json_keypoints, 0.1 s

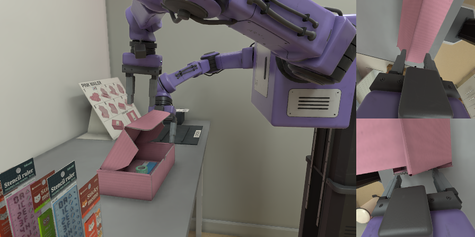R 455 -84 82, 3 42 -90, 100 -8 -1, 83. L 458 105 255, 9 -5 -99, -100 -2 -9, 49. Base. Camera 267 735 358, 14 -96 -23, -99 -14 -1
{"right": {"points": [450.9, -135.4, 190.1, 403.3, -80.1, 81.9, 505.9, -88.8, 81.3]}, "left": {"points": [447.0, 110.6, 374.3, 423.7, 104.0, 251.7, 492.5, 105.6, 258.1]}, "base": [0.0, 0.0, 0.000]}

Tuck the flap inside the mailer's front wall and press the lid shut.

{"right": {"points": [450.7, -136.2, 180.4, 402.8, -80.8, 72.1, 506.1, -89.9, 71.5]}, "left": {"points": [447.0, 40.6, 361.9, 422.7, 41.1, 239.4, 491.4, 36.8, 245.2]}}
